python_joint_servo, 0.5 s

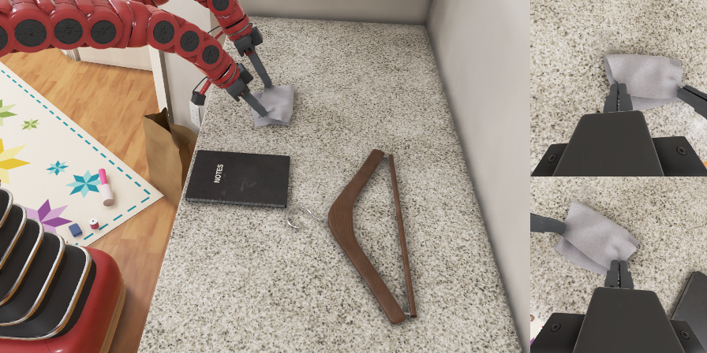R joints 7 28 -21 -4 -15 -11 17, 760 135 37, 51 26 -82, 45 -89 0, 2. L joints -9 16 17 14 35 -27 -3, 764 257 40, 48 -11 -87, 8 -98 17, 1. Torso joints 779. Camera 840 -814 757, -5 71 -70, 100 8 1
right.servo_j([0.123, 0.489, -0.373, -0.076, -0.264, -0.198, 0.302])
right.gripper.move(0.002)
left.servo_j([-0.152, 0.284, 0.305, 0.243, 0.618, -0.472, -0.048])
left.gripper.move(0.001)
torso.move(0.779)

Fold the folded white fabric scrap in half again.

right.servo_j([0.157, 0.470, -0.369, -0.068, -0.185, -0.189, 0.117])
left.servo_j([-0.170, 0.250, 0.317, 0.273, 0.612, -0.474, 0.101])
left.gripper.move(0.002)
